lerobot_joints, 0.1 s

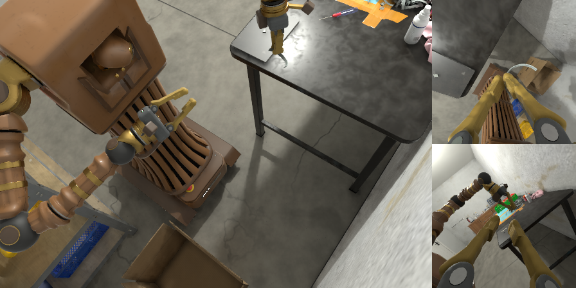R joints 59 48 98 132 141 -8 -26, 366 34 991, 27 96 7, 61 -12 -78, 18. L joints 126 65 54 112 -79 -70 -89, 448 317 932, 15 -13 -98, 74 -64 19, 1. Torso joints 333. Camera 791 -197 1681, -37 23 -90, 78 60 -17
{"right_j1.pos": 59.3, "right_j2.pos": 47.9, "right_j3.pos": 97.8, "right_j4.pos": 132.2, "right_j5.pos": 141.1, "right_j6.pos": -8.3, "right_j7.pos": -25.9, "right_grip.pos": 18, "left_j1.pos": 125.6, "left_j2.pos": 64.7, "left_j3.pos": 54.1, "left_j4.pos": 112.3, "left_j5.pos": -78.6, "left_j6.pos": -70.0, "left_j7.pos": -88.8, "left_grip.pos": 1, "t1.pos": 333.3}

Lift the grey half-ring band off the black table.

{"right_j1.pos": 46.3, "right_j2.pos": 43.3, "right_j3.pos": 102.7, "right_j4.pos": 133.8, "right_j5.pos": 136.3, "right_j6.pos": -14.7, "right_j7.pos": -23.0, "right_grip.pos": 18, "left_j1.pos": 125.8, "left_j2.pos": 65.5, "left_j3.pos": 58.6, "left_j4.pos": 117.9, "left_j5.pos": -68.8, "left_j6.pos": -70.7, "left_j7.pos": -84.6, "left_grip.pos": 0, "t1.pos": 333.2}
